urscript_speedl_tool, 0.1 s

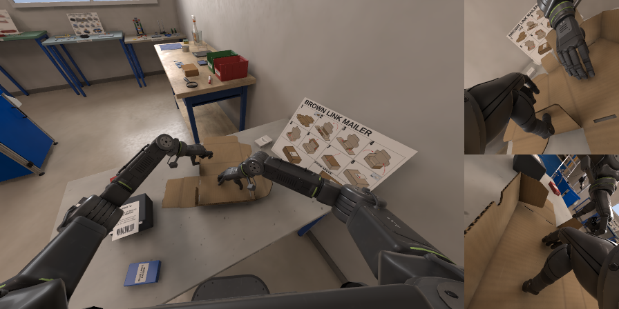R -8 596 362, -2 100 1, -97 -3 24, 81, tips 13 -8 102, 18 90 104, 3 90 105, -10 89 102, -23 88 86. L -128 549 461, 24 97 10, -90 26 -35, 28, tips 13 -11 90, 13 -68 91, 5 -37 62, -8 -34 55, -18 -33 50. Base. Camera 609, 0 74 68, 100 0 0

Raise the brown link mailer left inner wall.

speedl(in_tool([0.000, 0.000, 0.000, 0.00, 0.00, 0.00]), a=5) # right
rq_move(0) # right
set_thumb([0.000, 0.000, 0.000]) # right
set_index([0.000, 0.000, 0.000]) # right
set_middle([0.000, 0.000, 0.000]) # right
set_ring([0.000, 0.000, 0.000]) # right
set_little([0.000, 0.000, 0.000]) # right
speedl(in_tool([0.085, 0.164, -0.106, 0.00, 0.00, 0.00]), a=5) # left
rq_move(165) # left
set_thumb([0.000, 0.000, 0.000]) # left
set_index([0.000, 0.000, 0.000]) # left
set_middle([0.000, 0.000, 0.000]) # left
set_ring([0.000, 0.000, 0.000]) # left
set_little([0.000, 0.000, 0.000]) # left
set_base([0.000, 0.000, 0.00])
